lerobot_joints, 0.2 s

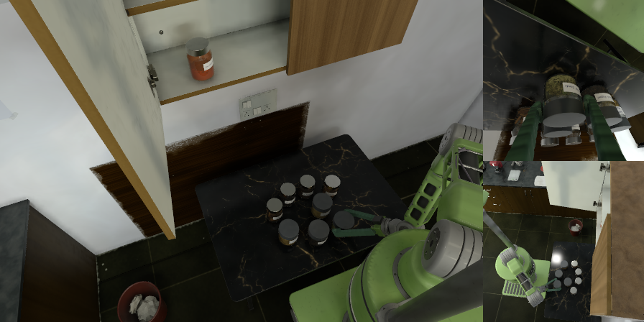R joints 48 94 111 -60 -54 -31, 449 -85 726, 59 39 -71, -55 84 0, 100. Torso joints 199. Camera 6 490 2066, 58 -15 -80, -34 -94 -6
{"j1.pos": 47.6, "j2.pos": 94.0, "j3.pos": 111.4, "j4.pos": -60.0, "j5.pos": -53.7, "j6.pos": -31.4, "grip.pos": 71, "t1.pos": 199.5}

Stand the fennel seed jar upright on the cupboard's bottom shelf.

{"j1.pos": 47.6, "j2.pos": 90.3, "j3.pos": 115.7, "j4.pos": -59.7, "j5.pos": -54.1, "j6.pos": -32.0, "grip.pos": 61, "t1.pos": 199.6}
